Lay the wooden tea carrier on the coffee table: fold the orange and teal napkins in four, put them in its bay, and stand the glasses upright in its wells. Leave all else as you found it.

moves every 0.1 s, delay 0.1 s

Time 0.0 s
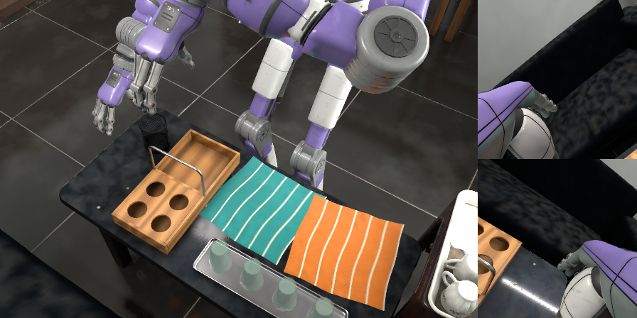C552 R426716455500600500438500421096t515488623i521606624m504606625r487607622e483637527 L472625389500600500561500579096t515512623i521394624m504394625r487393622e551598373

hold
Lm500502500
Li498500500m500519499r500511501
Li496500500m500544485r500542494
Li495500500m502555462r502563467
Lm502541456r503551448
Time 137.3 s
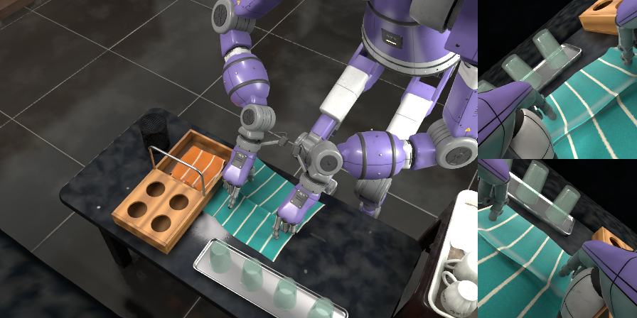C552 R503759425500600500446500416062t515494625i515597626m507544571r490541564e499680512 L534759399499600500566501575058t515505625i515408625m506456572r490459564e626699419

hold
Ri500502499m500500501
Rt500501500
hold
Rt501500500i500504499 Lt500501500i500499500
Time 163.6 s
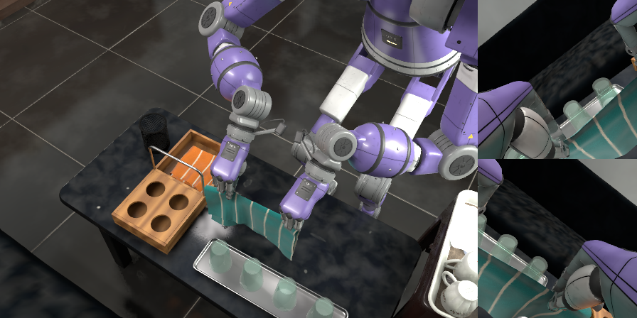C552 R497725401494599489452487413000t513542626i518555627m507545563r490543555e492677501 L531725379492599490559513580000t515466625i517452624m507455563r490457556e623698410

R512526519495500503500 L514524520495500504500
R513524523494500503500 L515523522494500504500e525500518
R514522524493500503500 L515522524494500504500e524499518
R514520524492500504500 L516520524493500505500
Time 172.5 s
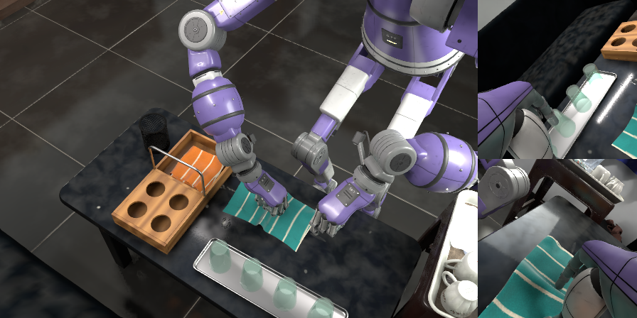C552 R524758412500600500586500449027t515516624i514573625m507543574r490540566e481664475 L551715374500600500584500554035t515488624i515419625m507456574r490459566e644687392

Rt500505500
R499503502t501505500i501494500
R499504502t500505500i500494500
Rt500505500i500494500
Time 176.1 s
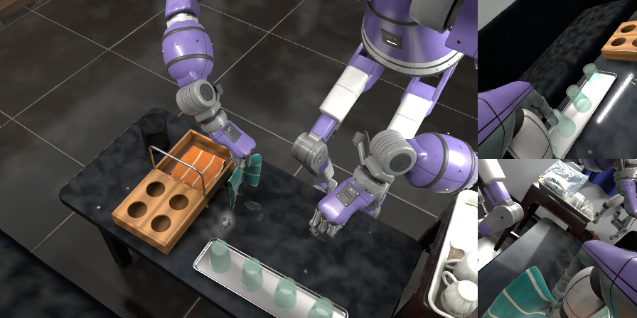C552 R504727425506600496584492447000t514533625i517547624m507545563r490543556e471644499 L551715374500600500584500554035t515488624i515419625m507456574r490459566e644688392

R500500500
hold
hold
hold
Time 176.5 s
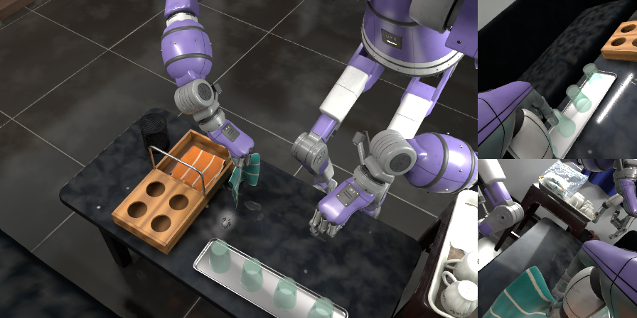C552 R504727425506600496584492447000t514533625i517547624m507545563r490543556e471644500 L551715374500600500584500554035t515488624i515419625m507456574r490459566e644688392

hold
hold
hold
hold
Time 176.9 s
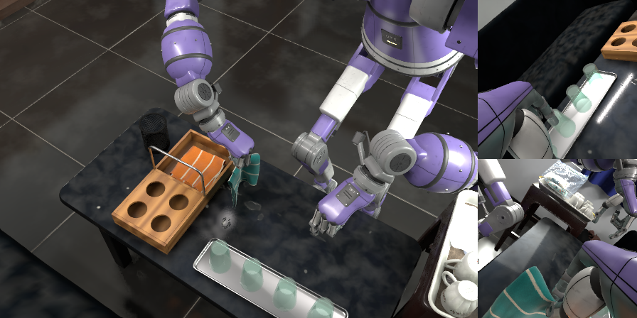C552 R504727425506600496584492447000t514533625i517547624m507545563r490543556e471644500 L551715374500600500584500554035t515488624i515419625m507456574r490459566e644688392

hold
hold
R486503509500501499500
R471505518499501498500
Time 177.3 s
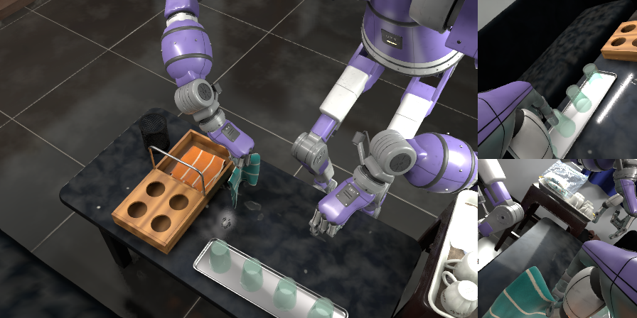C552 R503727425507600496584492447000t514533625i517547624m507545563r490543556e471644500 L551715374500600500584500554035t515488624i515419625m507456574r490459566e644688392

R461507523498500497500e502496515
R460508524498500497500
R463509522498500497500
R466513522498500497500
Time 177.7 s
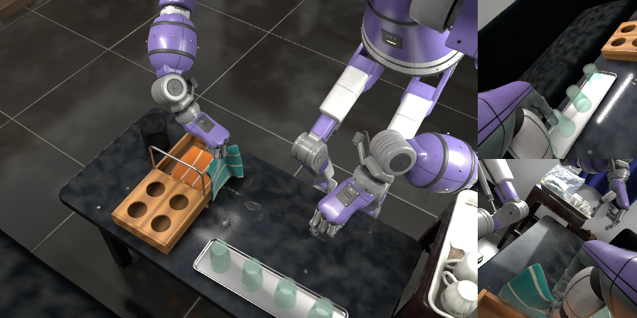C552 R488730435511599493583487446000t514533625i517547624m507545563r490543556e472643506 L551715374500600500584500554035t515488624i515419625m507456574r490459566e644688392

R470516518498500497500
R474518516498500497500
R477519514498500497500
R479520513499500498500
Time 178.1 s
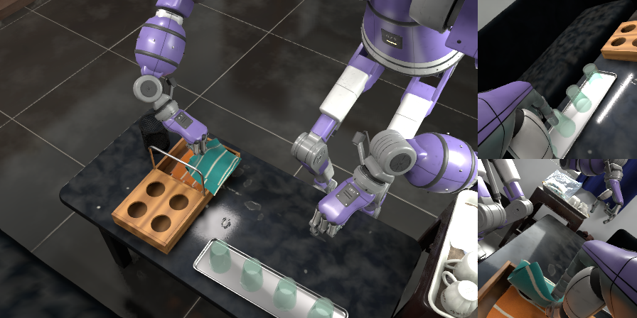C552 R475737443516598490583481447000t514533625i517547624m507545563r490543556e474647506 L551715374500600500584500554035t515488624i515419625m507456574r490459566e644688392

R482520511499500498500
R485519509
R488517508
R491514506500500500500
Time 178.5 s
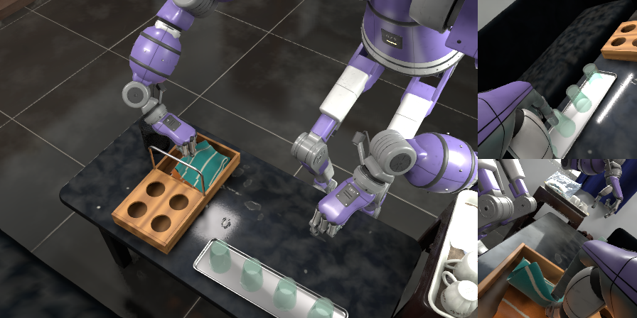C552 R468745448519598488582478447000t514533625i517547624m507545563r490543556e476655501 L551715374500600500584500554035t515488624i515419625m507456574r490459566e644688392

R495509504
hold
hold
hold
hold
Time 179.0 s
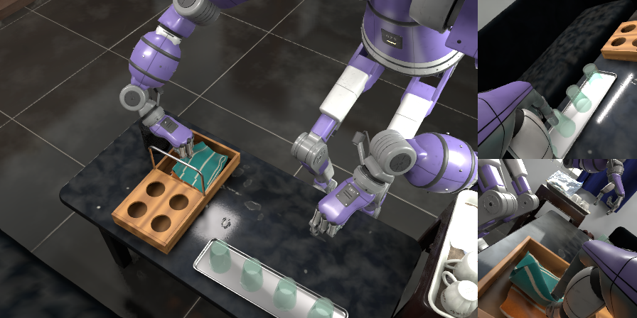C552 R466748449519597488582478447000t514533625i517547624m507545563r490543556e477658497 L551715374500600500584500554035t515488624i515419625m507456574r490459566e644688392

Rt502513496i501492496m500500502r500500502
Rt502502498i499509501m500498507r500498506
Rt501495500i498520502m500499507r500499507
Rt501492500i498518500m500500506r500500507
Rt500492501m499500505r500499505
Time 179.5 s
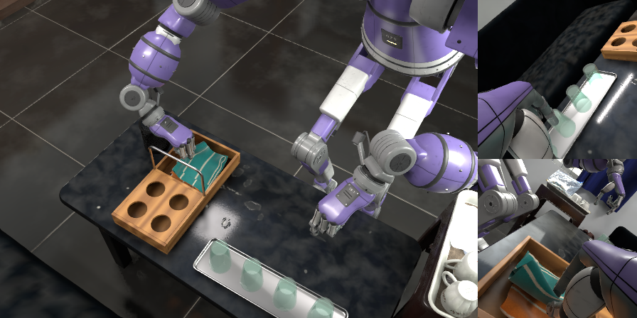C552 R466748449519598488582478447000t515534623i516556625m507543569r490541561e477658497 L551715374500600500584500554035t515488624i515419625m507456574r490459566e644688392

Rt500497500i500503499
Rm500500502
Rm500500501
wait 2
R500498500
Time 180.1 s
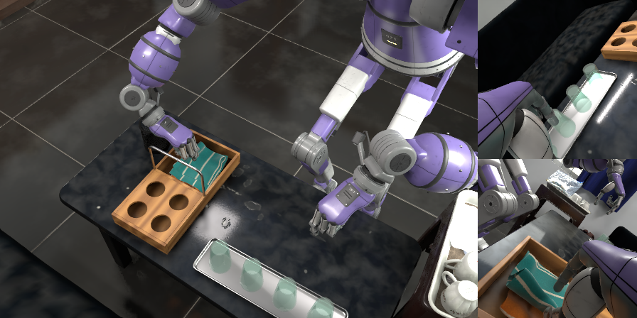C552 R466748449519598488582478447012t515527624i516567625m506543574r490540566e477658497 L551715374500600500584500554035t515488624i515419625m507456574r490459566e644688392

R499488501502500503500
R500479504504500505500
R507483512505500508500
R514493518505500509500
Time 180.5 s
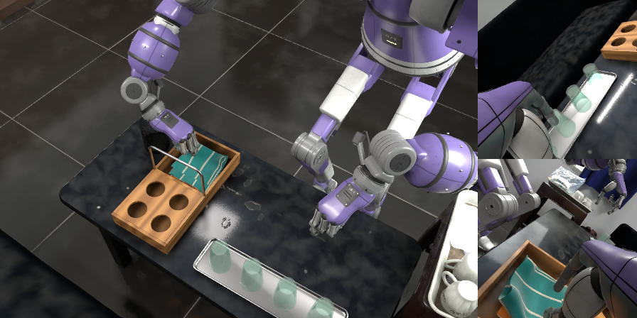C552 R466743450513599492583484447012t515527624i516567625m506543574r490540566e475653502 L551715374500600500584500554035t515488624i515419625m507456574r490459566e644688392

R516506520504500507500
R513517515503500505500
R507523508
R503524503
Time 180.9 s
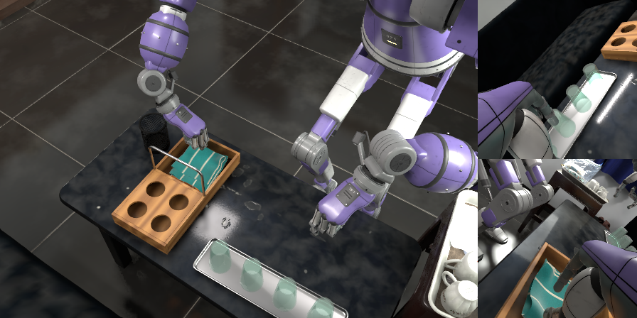C552 R472747458503600498584496446012t515527624i516567625m506543574r490540566e476647512 L551715374500600500584500554035t515488624i515419625m507456574r490459566e644688392

R501520500
R500515500
R500510500
R500505499
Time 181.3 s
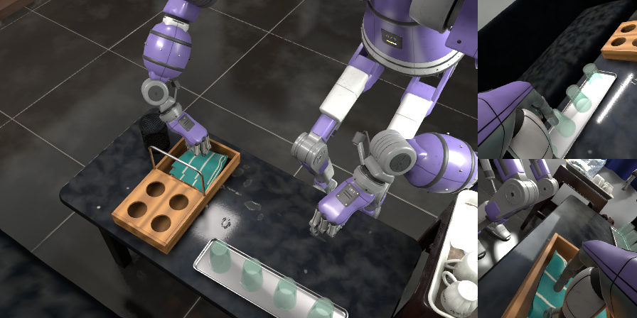C552 R472755458503600498584496446012t515527624i516567625m506543574r490540566e477653508 L551715374500600500584500554035t515488624i515419625m507456574r490459566e644688392

R500503500
hold
Rt500506499i500495499m500500499r500500499
Rt501512497i501489497m500500497r500500497
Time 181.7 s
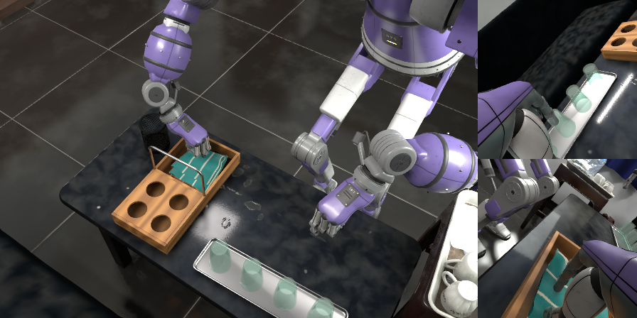C552 R472755458503600498584497446012t515528624i516567625m506543574r490540566e477654508 L551715374500600500584500554035t515488624i515419625m507456574r490459566e644688392

Rt501514496i502487496
Ri501491498m500500497r500500497
Rt500502500i500498500m500500497r500500497
Rt499499501i499502501m500500497
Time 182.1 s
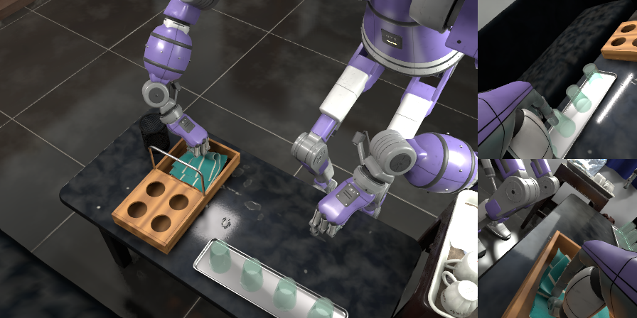C552 R472756458503600498584496446000t516540621i517555622m506543570r490540562e477654508 L551715374500600500584500554035t515488624i515419625m507456574r490459566e644688392

Rt500500501i500501501m500500497r500500497 Lt500503501i501495501m499500506
Rt500501500i500499500m500500497 Lt500511501i503489501m498496523
Rt500502500m500500497r500501497 Lt500519500i505481500m498472544
Ri500498500m500500497 Lt500520498i506483499m501449544
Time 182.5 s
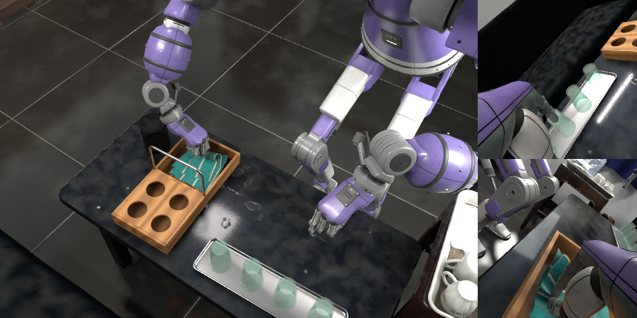C552 R472756458503600498584496446000t516540622i517555623m506543566r490540559e477654508 L551715374500600500584500554047t515495625i517410626m505456590r490459566e644688392

Rt500502500m500501498r500501498 Lt500514498i503488498m502443526
Ri500498500m500501498r500501499 Li503495498m501466506
Rt500503499i500497499 Lm500483499
Rm500501499r500501499 Lm500494499
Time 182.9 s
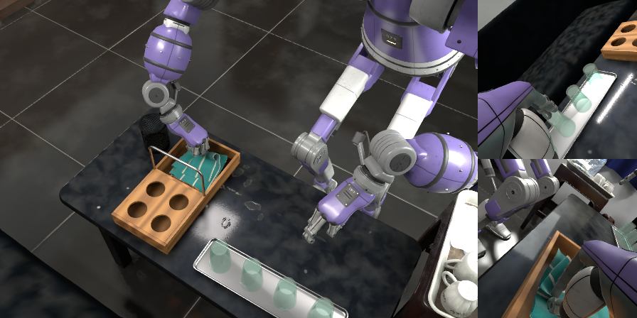C552 R472756458503600498584496446000t516540622i517555623m506544563r490542557e477654508 L551715374500600500584500554096t515512623i523396625m507398626r490459566e644688392

R500498500t500502500i500498500r499501499 Lt500497501i501502500m500504500
R500489500t500500501i500501501 Lt500492501i501506500m500512500
R500480500t500498501i500502501m500500502r500500502 Lt500487501i501508499m500512500
R499476500m500499504r500499503 Lt500487501i500506499m500512500
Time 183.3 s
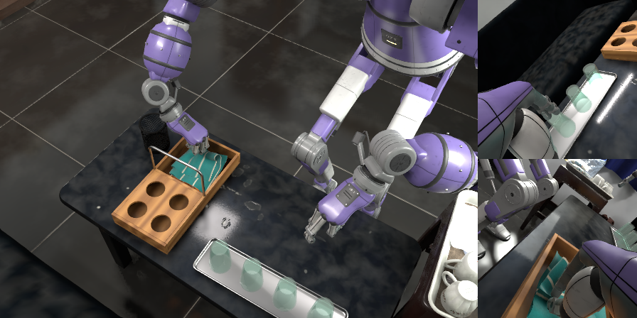C552 R472753458503600498584496446000t516540623i516556624m507545563r489543556e477653509 L551715374500600500584500554088t515506624i524404627m506403625r490459566e644688392

R499474498m500499505r500499504 Lt500489500i500508499m500512500
R499471496500501499500t500492501i499505501m500499506r500499506 Lt500496500i500501500m500501500
R499465493500503499500t499489501i498509501r500499506 L500501497500502500500t500495500i500504500m500501500r500500499
R500470492500503499500i499508501r500499505 L500503492500504500500t500498500i500503500m500503500r500501500
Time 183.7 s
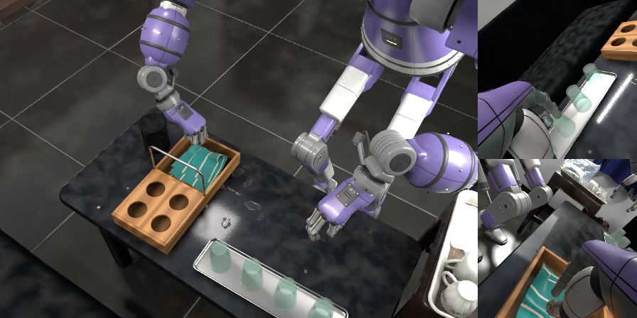C552 R472741457503600498584496445002t516535624i516560625m507544569r490541562e476646514 L551715374500600500584500554069t515495625i524410626m506412625r490459566e644688392

R500484495500502500500m500500502r500499503 L500503492t500496500i500504500
Rt500498500i500502500m500500502 L500501497500501500500t500497500i500505500m500504500
Rm500500502 Lt500498500i500501500
R500499500m500500502 L500500499t500501500i500501500
R500488496500501500500m500500502 L500503492500504500500t500499500i500501500m500501500
